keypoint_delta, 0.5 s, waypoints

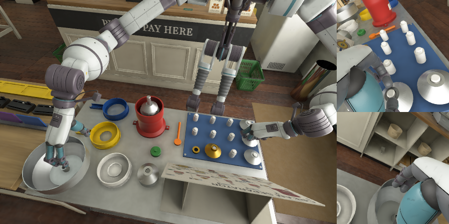R -326 555 285, 0 100 0, -34 0 -94, 107, tips 21 -6 153, 30 121 154, 6 121 155. L 422 676 409, 0 99 16, 100 0 -4, 12, tips 24 -35 133, 26 -80 135, 9 -55 80. Camera 712, 2 77 64, 100 -3 0

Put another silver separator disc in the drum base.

R500500500499499495502499504t500500500i500500500m500500500 L493462502488500500511500499t501495499i501506498m500499499
